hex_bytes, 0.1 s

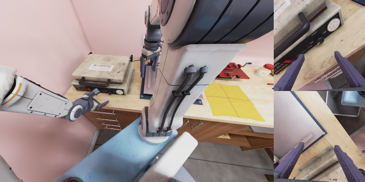R 65 328 406, 0 100 0, -79 0 -61, 80. L -222 471 332, 10 68 72, 79 39 -48, 80. Camera 1463, 0 77 64, 100 0 0

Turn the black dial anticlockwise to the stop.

8008008008008008000007EC7EE7BA7EF7A27E8015
